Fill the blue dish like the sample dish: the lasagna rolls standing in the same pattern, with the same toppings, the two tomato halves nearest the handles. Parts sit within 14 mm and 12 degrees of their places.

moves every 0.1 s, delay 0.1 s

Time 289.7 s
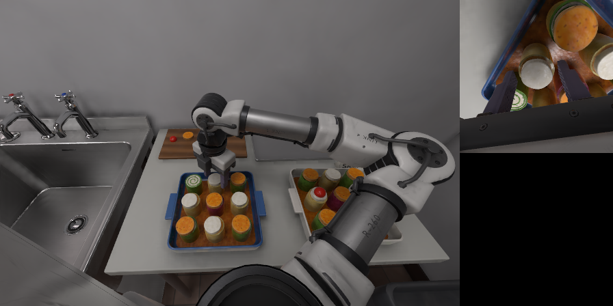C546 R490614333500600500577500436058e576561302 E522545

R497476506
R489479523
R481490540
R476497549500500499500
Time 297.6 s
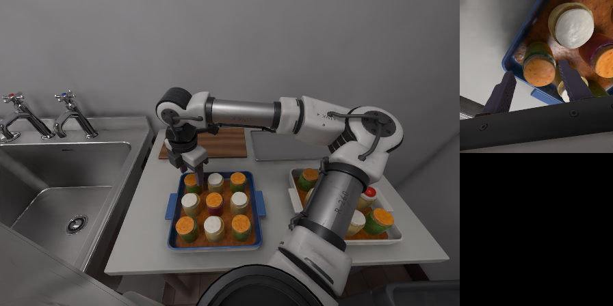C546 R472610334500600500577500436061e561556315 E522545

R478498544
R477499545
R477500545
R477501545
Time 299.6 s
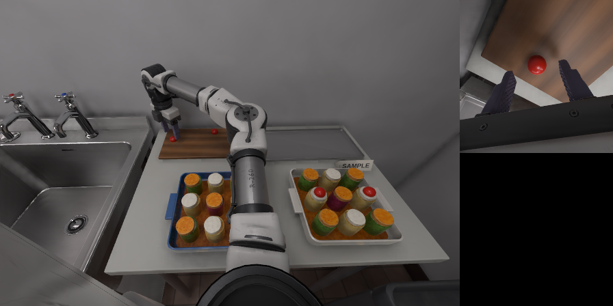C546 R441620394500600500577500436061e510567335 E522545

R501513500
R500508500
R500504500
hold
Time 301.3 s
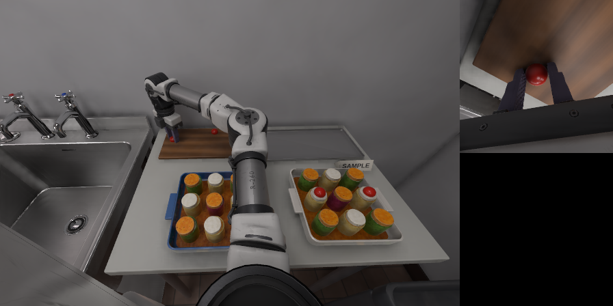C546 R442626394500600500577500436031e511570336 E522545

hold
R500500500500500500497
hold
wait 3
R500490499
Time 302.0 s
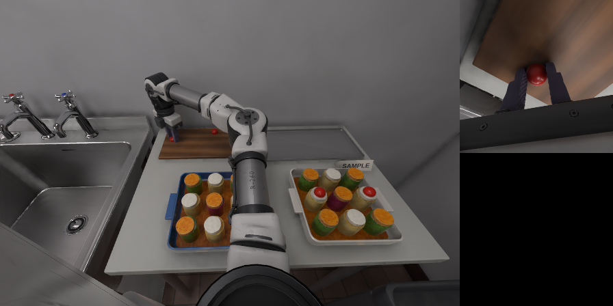C546 R442626394500600500577500436028e511570336 E522545

R501478498
R503467493
R506462485
R511465473
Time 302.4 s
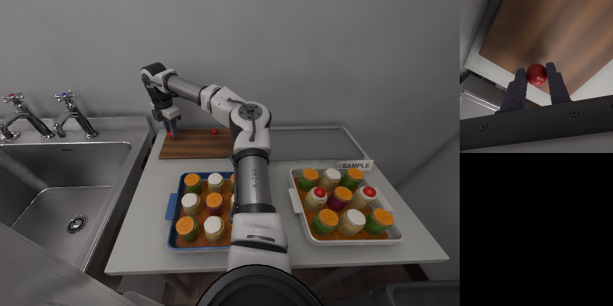C546 R442617393500600500577500436028e512566335 E522545

R515472463
R517481458
R518488455
R519494453
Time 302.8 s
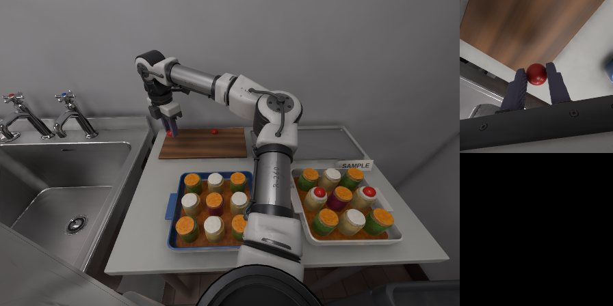C546 R449605376500600501577501436028e525558332 E522545

R519496452
R519498452
R518500453499500501500
R518500453
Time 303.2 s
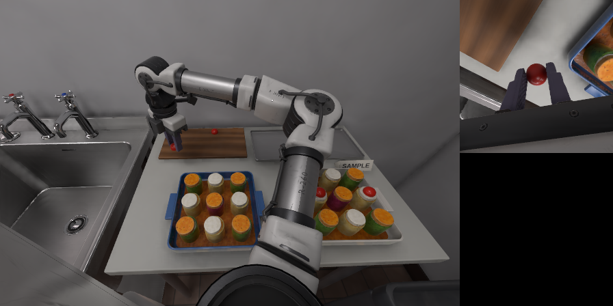C546 R457603356500600501577500436028e541555326 E522545

R519500452
R519500452
R518501452
R518502453
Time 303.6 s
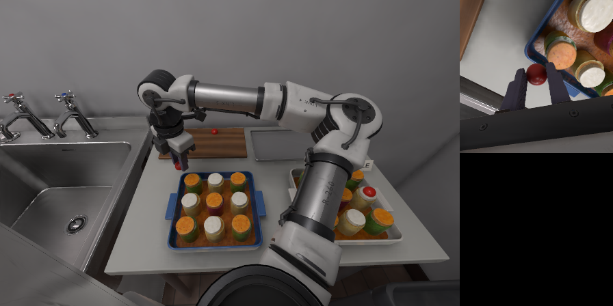C546 R464603338500600501577501436028e553553319 E522545

R518503454
R516504461
R511506470
R506505484
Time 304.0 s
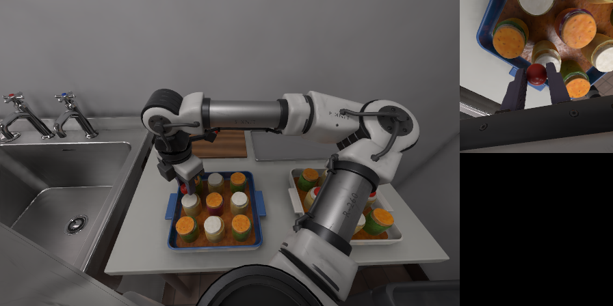C546 R472605319500600501577501436028e563552312 E522545

R502502494
hold
hold
R499507500
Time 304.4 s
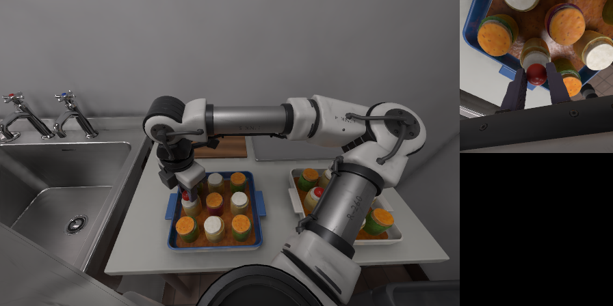C546 R474606315500600500577500436028e564553310 E522545

R499513500
R499512500
R500508500
hold
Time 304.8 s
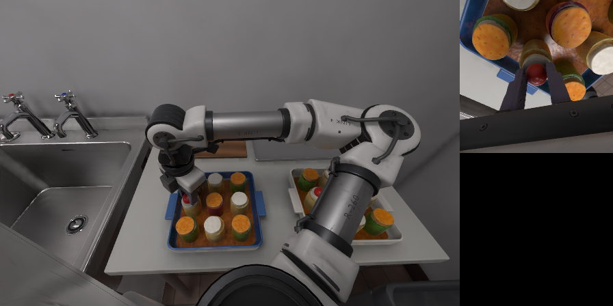C546 R473610315500600500577500436028e564554311 E522545

hold
hold
R500500500500500500514
hold
hold
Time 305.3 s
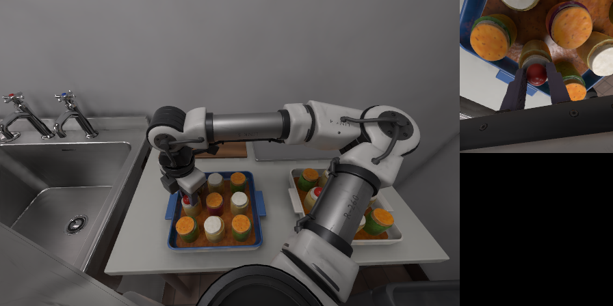C546 R473611315500600500577500436029e564555311 E522545

hold
hold
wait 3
R500487501500500500504
R501476505500499500500
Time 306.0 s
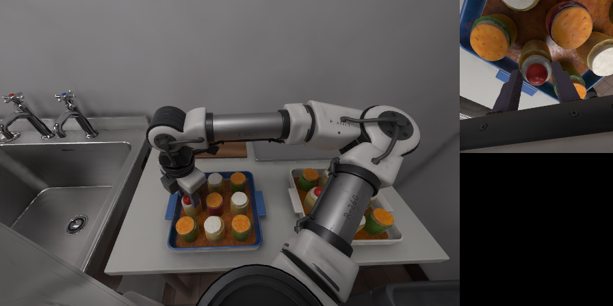C546 R473610315500600500577500436042e564555311 E522545

R503479522500496500500
R504489540500492500500
R505496550500490500500
R506500553500489500500
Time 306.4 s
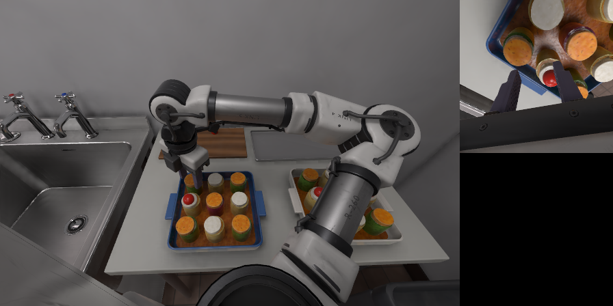C546 R474603326500600500582500442046e564554311 E522545

R506501553500488500500
R506501553501488500500
R506501553501488500500
R506501553501488499500
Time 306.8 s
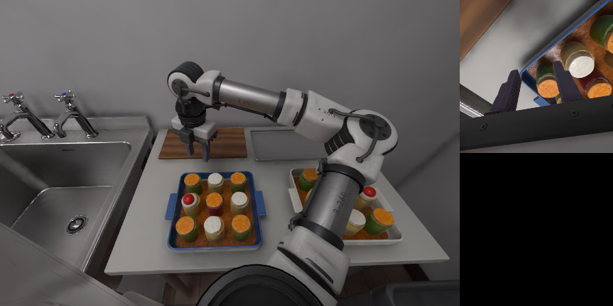C546 R477603349499600500590500457046e561559315 E522545

R506501553501489499500
R506501553501489500500
R506501553501488500500
R506502553501488500500
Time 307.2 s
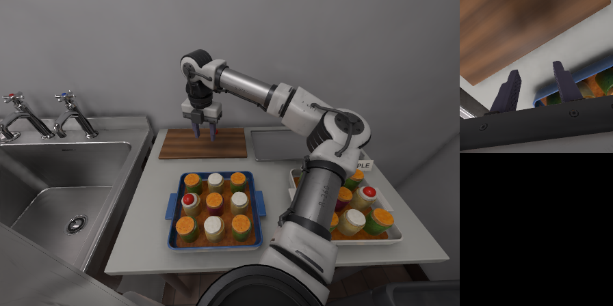C546 R480603372500600499596500473046e554562321 E522545

R505505552501489500500
R505510552501489500500
R505517550501488499500
R505523545501488499500
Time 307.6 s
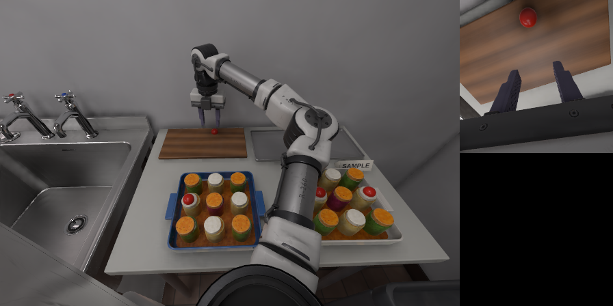C546 R482605394499600499599501490046e543564327 E522545

R503527531501490500500
R501528517501492500500
R500518507
hold
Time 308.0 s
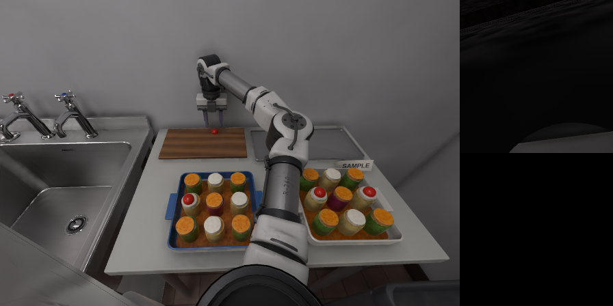C546 R483616405500600499600500503046e534570332 E522545

hold
hold
R501507503500500500497
R501515505
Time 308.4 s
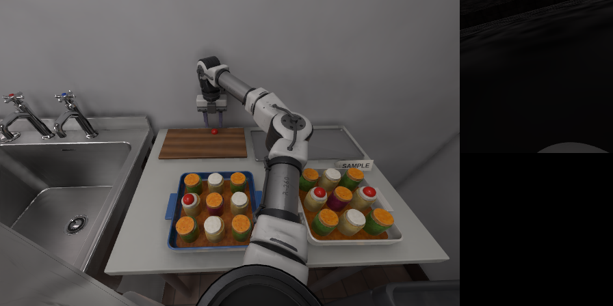C546 R483617406500600500600500504046e534570332 E522545

R500518504
R500516501
R500512500500500500497
R500509500
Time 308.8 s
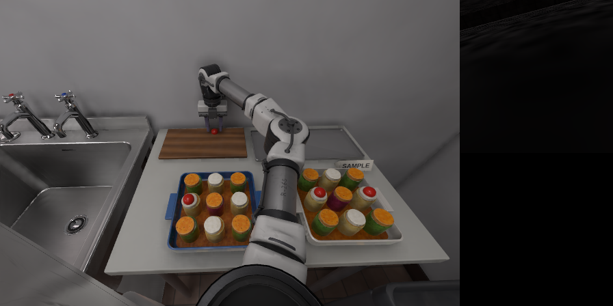C546 R483624407500600500600500504040e534574332 E522545

R499505500501500500497
hold
R500500500500500500497
hold
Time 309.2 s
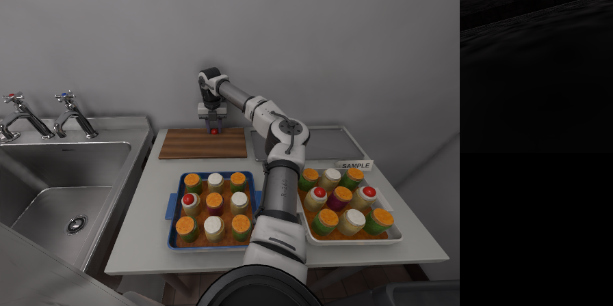C546 R483626407500600500600500504034e534575332 E522545

R501500500500500500497
hold
R500500500500500500497
hold
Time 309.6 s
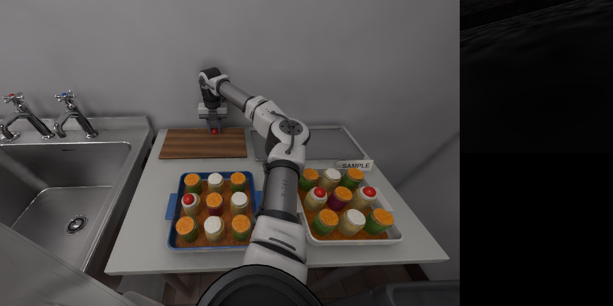C546 R483626407500600500600500504030e534575332 E522545

hold
R500500500500500500497
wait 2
R500489500
R501476498
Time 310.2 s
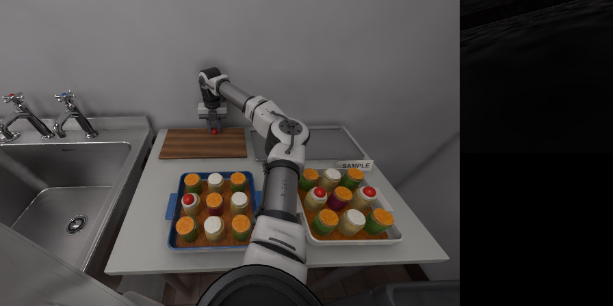C546 R483626407500600500600500504028e534575332 E522545

R503464490
R506460480
R509464468
R511473457
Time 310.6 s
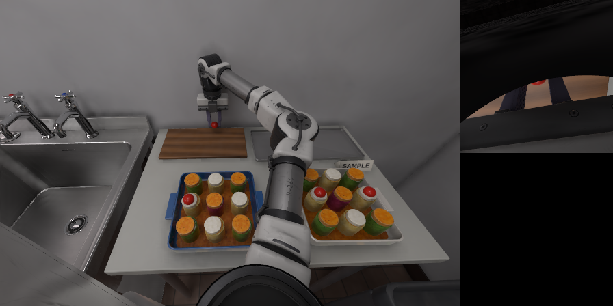C546 R485612403500600500600500504028e538568330 E522545

R513483450
R514489448e541490474
R514495447499500501500e539486471
R514498446
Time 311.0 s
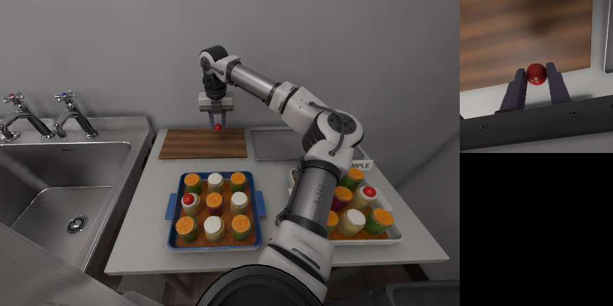C546 R490604383500600501600500504028e555562321 E522545

R514499446
R513500446
R513500446
R514500446
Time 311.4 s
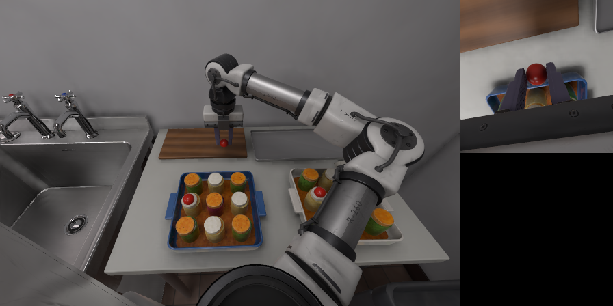C546 R496603360500600501600500504028e570559308 E522545

R514501446
R513501446
R513501446
R513503448
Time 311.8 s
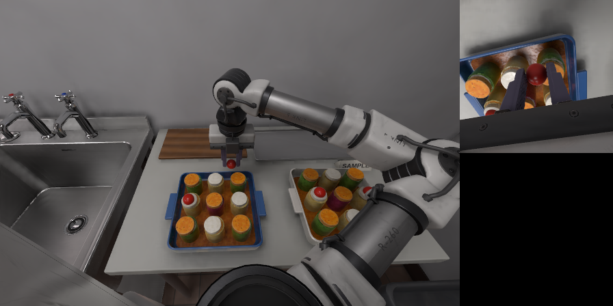C546 R502603337500600501600500504028e581560294 E522545

R512505456
R509507467
R504505481
R501502494500500500500
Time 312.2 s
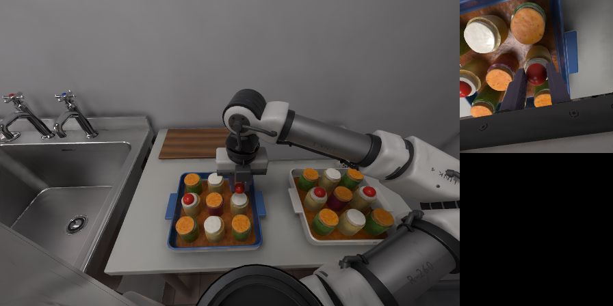C546 R507605319500600500600500504028e589562281 E522545

hold
R500500500
R500501500
R500507500
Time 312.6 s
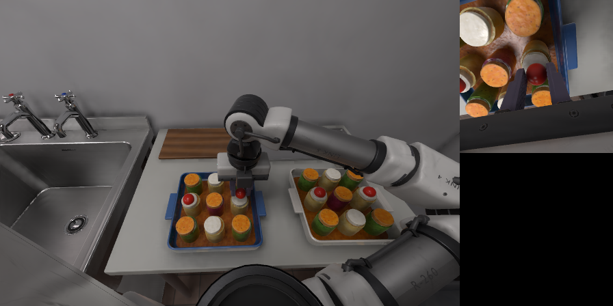C546 R508606316500600500600500504028e589563279 E522545

R500512499
R500512499
R500508500
R500504500
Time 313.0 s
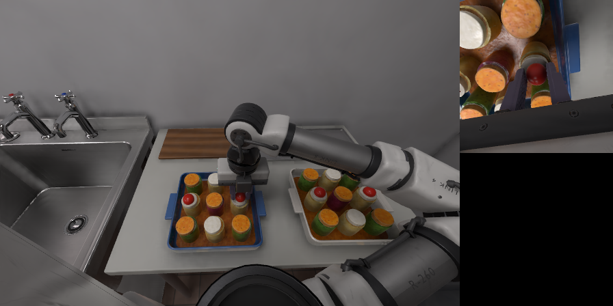C546 R508610316500600500600500504028e590565279 E522545

hold
R500500500
hold
R500500500500500500514
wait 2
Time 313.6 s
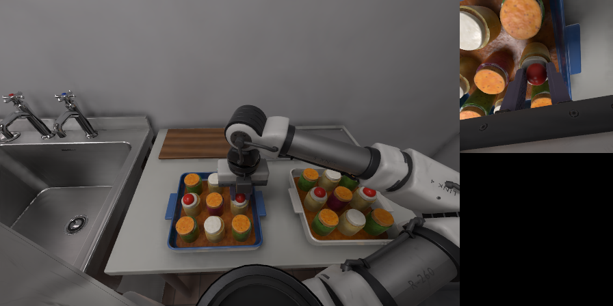C546 R508611316500600500600500504028e590565279 E522545

hold
hold
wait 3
R500489500
R500476500
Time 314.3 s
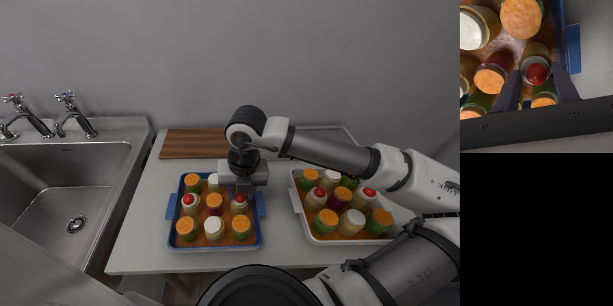C546 R508611316500600500600500504042e590565279 E522545

R497465500
R493459498e492474503
R487457495
R481459492
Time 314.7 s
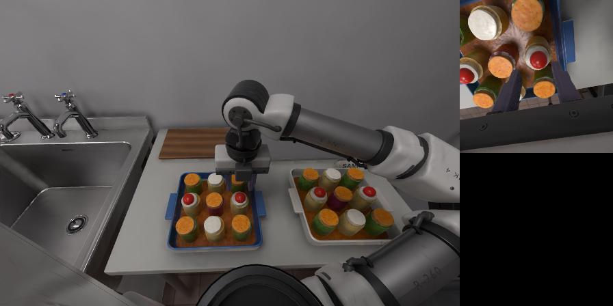C546 R506597316500600500600500504042e588558280 E522545

R475464490
R472468489
R473475489
R478482491
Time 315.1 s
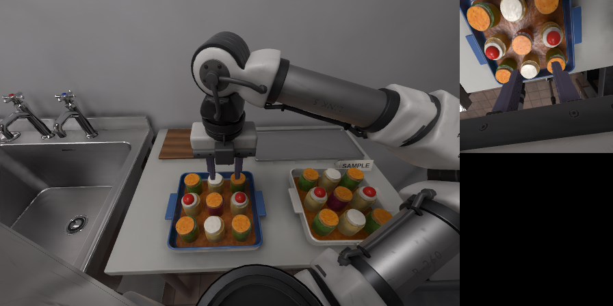C546 R496581311500600501600500504042e581545285 E522545

R488490495
R496497498
hold
hold
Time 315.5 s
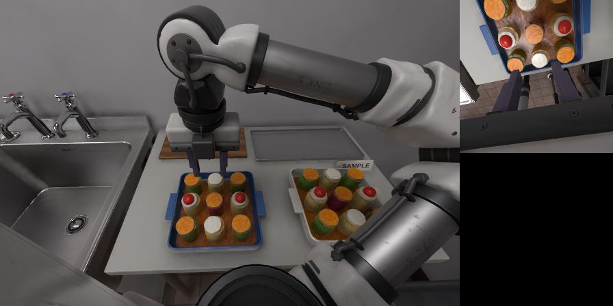C546 R490576309500600500600500504042e576540288 E522545

hold
hold
hold
hold
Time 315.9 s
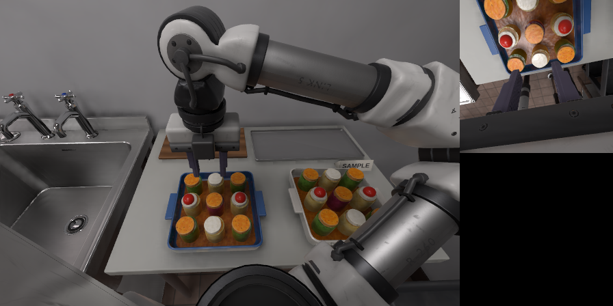C546 R490576309500600500600500504042e576540288 E522545

hold
hold
hold
hold
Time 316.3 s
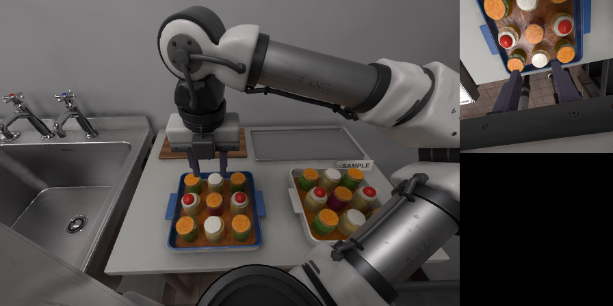C546 R490576309500600500600500504042e576540288 E522545

done
